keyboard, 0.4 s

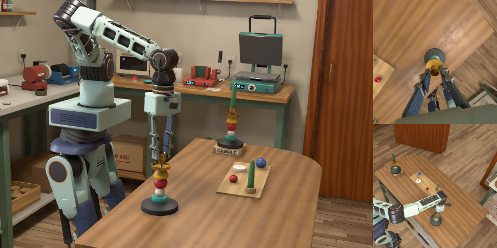R -56 439 1445, 0 100 1, -78 0 -63, 28. Base. Camera 624, 1 24 97, 100 -4 0

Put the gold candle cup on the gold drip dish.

> f8 x28
